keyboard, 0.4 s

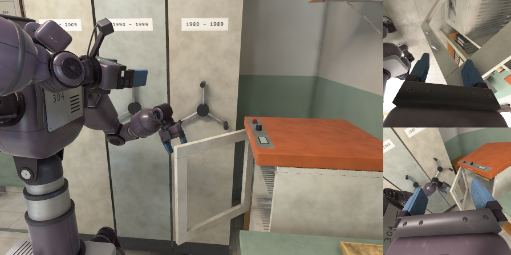R -161 60 651, 52 7 85, 83 21 -52, 94. L -60 432 1067, 38 91 -18, 86 -42 -30, 70. Camera 1389, 0 30 95, 100 0 0

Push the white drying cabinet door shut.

L> d50 f4 s78 k1 e7 l5
